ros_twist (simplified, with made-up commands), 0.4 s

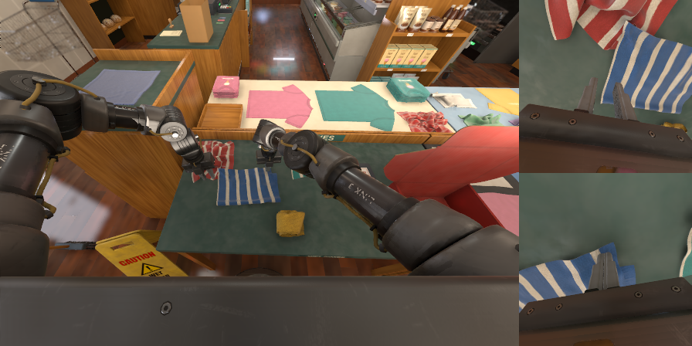R 641 -40 814, 5 1 -100, 8 -100 0, 0. L 541 219 893, 1 -14 -99, 12 -98 14, 26. Base. Head 0 54. Camera 122 1 1502, 58 0 -81, 0 -100 0

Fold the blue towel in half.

right_twist: {linear: {x: -0.023, y: -0.041, z: 0.001}, angular: {x: 0.00, y: 0.00, z: 0.00}}
right_gripper: {position: 0.005}
left_twist: {linear: {x: 0.000, y: 0.000, z: 0.000}, angular: {x: 0.00, y: 0.00, z: 0.00}}
left_gripper: {position: 0.026}
cmd_vel: {linear: {x: 0.000, y: 0.000}, angular: {z: 0.000}}
head: {pan: 0.00, tilt: 0.00}
